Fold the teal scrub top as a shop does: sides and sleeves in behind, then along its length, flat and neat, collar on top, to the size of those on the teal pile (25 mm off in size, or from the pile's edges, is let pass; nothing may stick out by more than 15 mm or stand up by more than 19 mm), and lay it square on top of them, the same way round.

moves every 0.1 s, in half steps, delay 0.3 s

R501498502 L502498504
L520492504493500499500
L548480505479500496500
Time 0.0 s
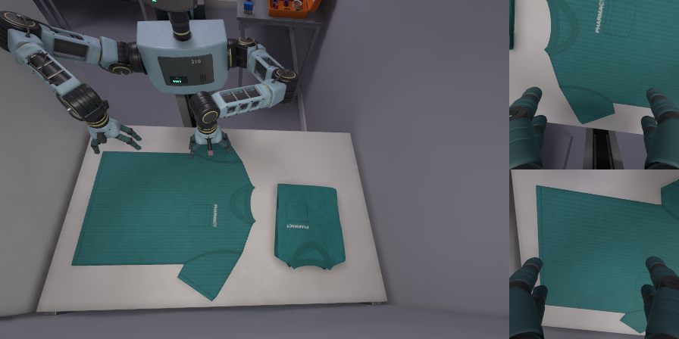C564 R398691357500600500598500519112t519434631i519566631m481566631r481434631e341631409 L477690358500600500402500481112t519566631i519434631m481434631r481566631e536654403

L572468505469500494500
L588462506462500493500
L593460507459500492500
R502500504 L595460506459500492500
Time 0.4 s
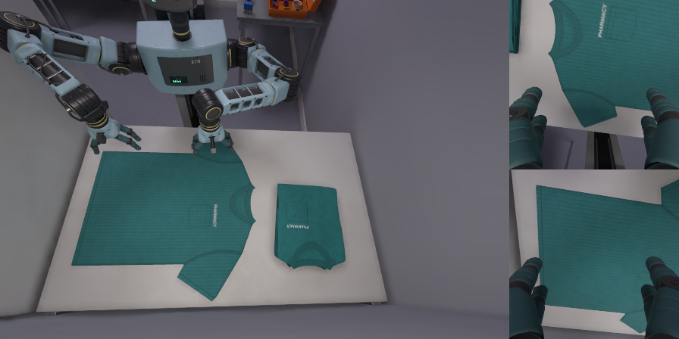C564 R398691357500600500598500519112t519434631i519566631m481566631r481434631e341631409 L482688358502600491402500481112t519566631i519434631m481434631r481566631e541653407

L595462506461500491500
L593462507461500491500
L593462507461500491500
L593462507459500492500
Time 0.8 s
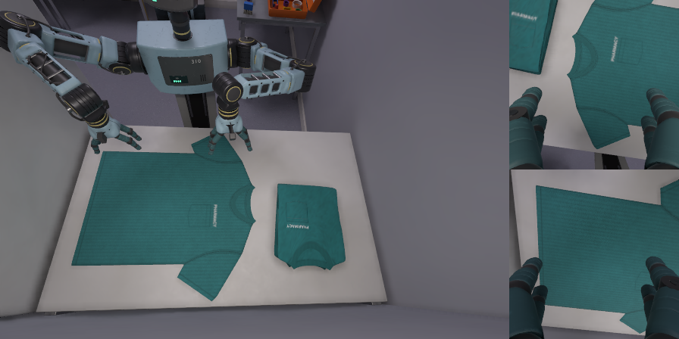C564 R398691357500600500598500519112t519434631i519566631m481566631r481434631e341631409 L498682358506595469402500481112t519566631i519434631m481434631r481566631e553653418

L593462507459500492500
L592462505459500492500
L574468504468498492500
L545480504
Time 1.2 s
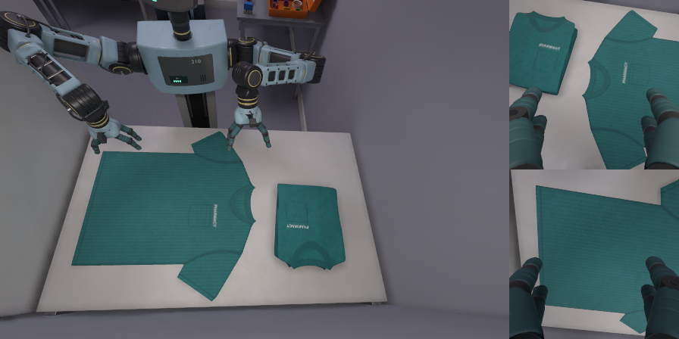C564 R398691357500600500598500519112t519434631i519566631m481566631r481434631e341631409 L513675358509585448402499481112t519566631i519434631m481434631r481566631e563656431

hold
L505496502497500499500
hold
hold
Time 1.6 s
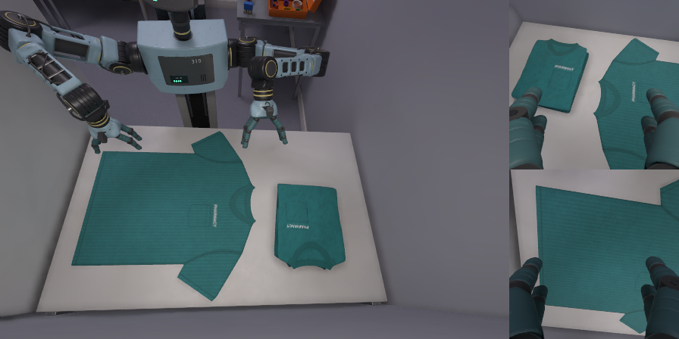C564 R398691357500600500598500519112t519434631i519566631m481566631r481434631e342631408 L522671358512577437402500481112t519566631i519434631m481434631r481566631e568658440

B501501499
B505509493
B512522483
B519535473
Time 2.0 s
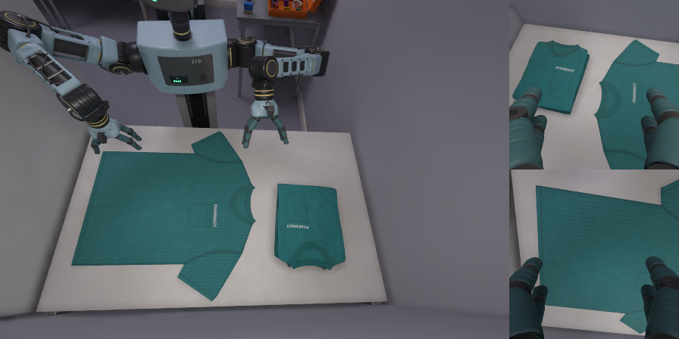C564 R398691357500600500598500519112t519434631i519566631m481566631r481434631e342631409 L522671358512577437402500481112t519566631i519434631m481434631r481566631e568659440

B524543467
B525545466
B523541469
B518532475
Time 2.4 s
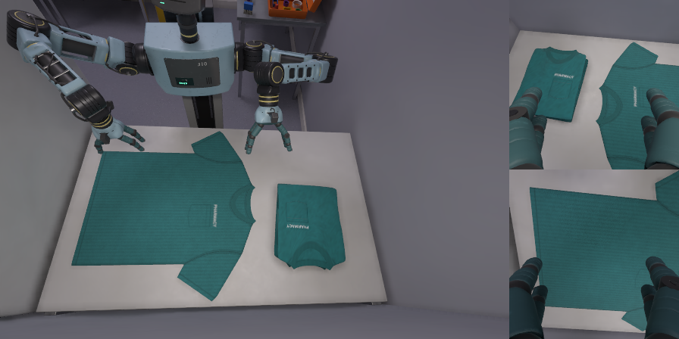C564 R405691356500600500599500512112t519434631i519566631m481566631r481434631e353631411 L529671348508577436401500488112t519566631i519434631m481434631r481566631e580659426

B511519484
hold
hold
hold
